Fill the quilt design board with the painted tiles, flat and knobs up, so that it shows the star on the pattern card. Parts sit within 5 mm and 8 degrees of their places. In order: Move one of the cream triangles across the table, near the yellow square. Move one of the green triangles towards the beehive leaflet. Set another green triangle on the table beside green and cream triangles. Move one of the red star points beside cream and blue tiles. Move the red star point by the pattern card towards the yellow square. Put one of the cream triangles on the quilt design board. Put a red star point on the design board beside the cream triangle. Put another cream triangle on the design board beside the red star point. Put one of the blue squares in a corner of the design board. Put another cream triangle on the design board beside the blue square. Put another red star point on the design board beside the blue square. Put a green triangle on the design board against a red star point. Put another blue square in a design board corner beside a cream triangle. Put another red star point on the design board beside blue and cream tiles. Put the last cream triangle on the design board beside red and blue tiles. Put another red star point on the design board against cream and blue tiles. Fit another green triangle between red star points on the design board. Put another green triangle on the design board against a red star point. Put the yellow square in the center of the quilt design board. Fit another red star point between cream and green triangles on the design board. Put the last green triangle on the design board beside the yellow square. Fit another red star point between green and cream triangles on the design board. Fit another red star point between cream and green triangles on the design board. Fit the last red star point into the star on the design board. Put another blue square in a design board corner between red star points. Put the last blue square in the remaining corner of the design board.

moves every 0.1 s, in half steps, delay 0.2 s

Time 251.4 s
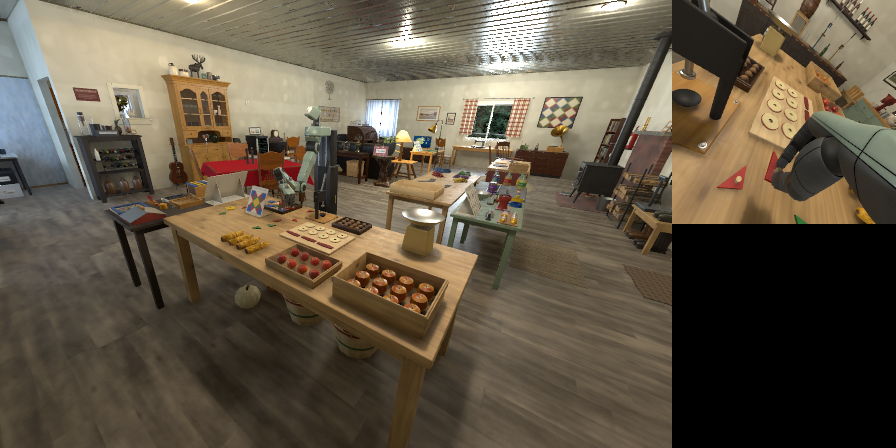C522 R418651716499600499560500420000t519541649i522567650m508553580r487550571e426640804

R483512566501536502500
R485514570502536499500
R486514572502536499500
R486514572500536500500t502506499i500495499
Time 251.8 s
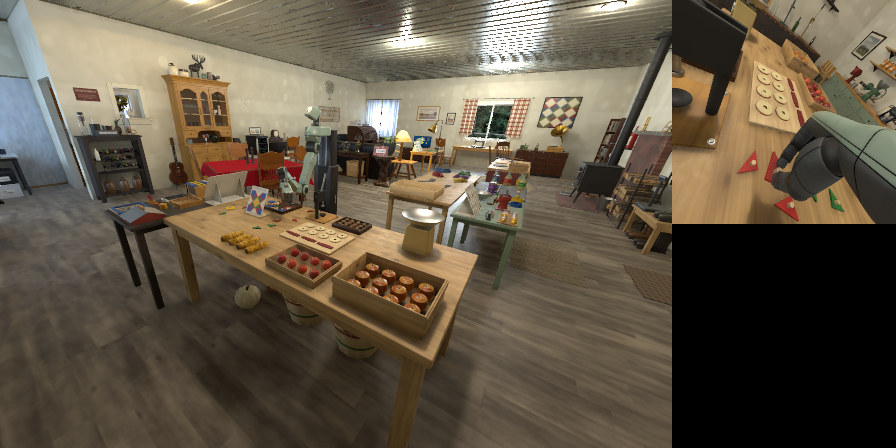C522 R414654730499600499535500406000t519541649i522567650m508553580r487550571e430649818

R485514570501536502500
R482512569503536501500
R481512567502536499500
R478512564502536499500
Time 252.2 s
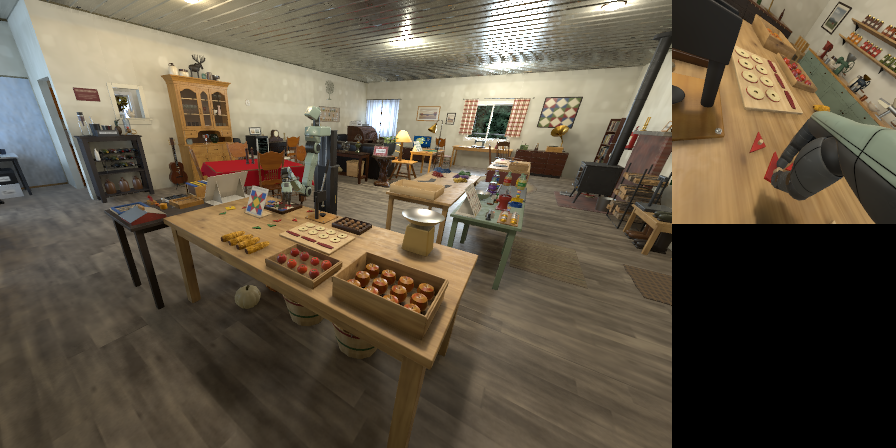C522 R411656746499600499507499400000t520541649i522568651m508553580r487550571e436655833

R474510560503536501500
R467508554501536502500
R463508549501536502500
R458506545503538501500
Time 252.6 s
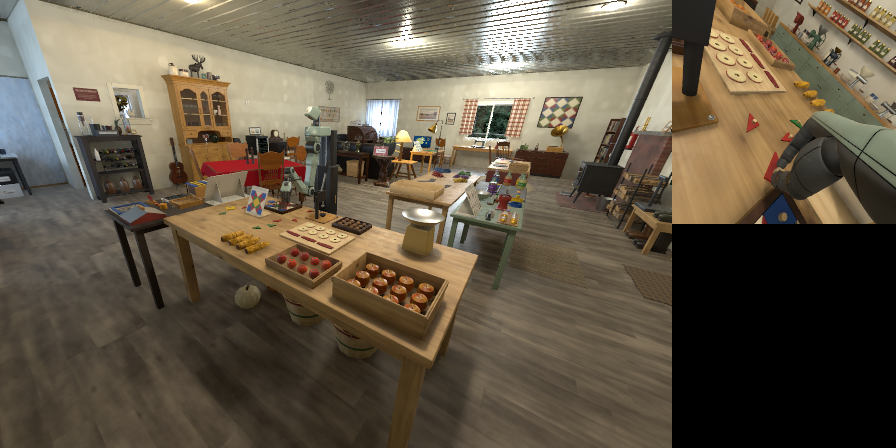C522 R405658760499600499479499402000t520541649i522568651m508553580r487550571e441658845

R452504541502538499500
R450504535500536500500
R447504534501536502500
R449510533501534502500
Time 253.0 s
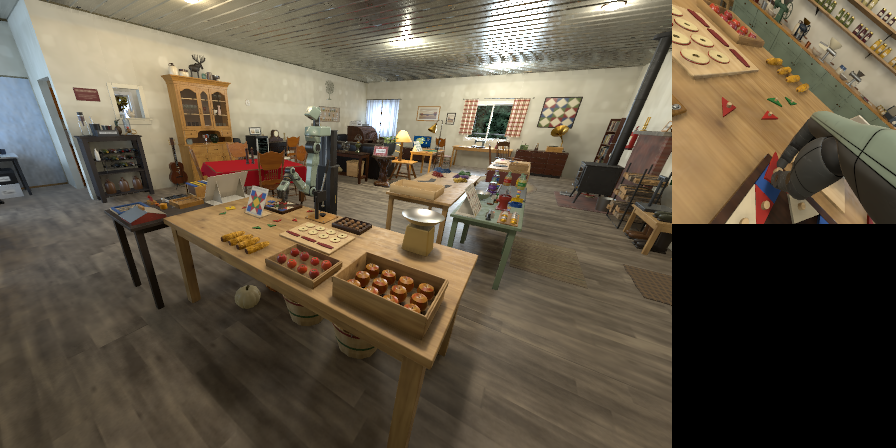C522 R395659769500600499453499412000t520541649i522568651m508553580r487550571e444659850

R454520529501532502500
R466530522501524502500
R482540510501512502500
R494534501
